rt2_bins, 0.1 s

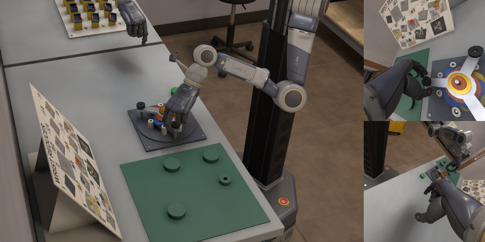R 338 -336 133, -1 0 -100, -1 100 0, 40, tips 15 9 124, 15 84 125, 6 43 74, -10 40 66, -21 39 60. L 501 91 74, 0 0 -100, -98 -19 0, 38, tips 15 -20 124, 23 -73 126, 7 -73 125, -10 -41 66, -21 -39 60. Base. Camera 1349 1070 1125, -52 -58 -63, -77 64 4

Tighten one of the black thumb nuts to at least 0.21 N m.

0 128 128 128 128 128 128 150 128 128 128 128 128 128 128 128 128 128 128 128 128 128 128 128 128 128 128 128 128 181 128 127 128 128 129 128 128 129 128 128 128 128 128 128 128 128 128 128
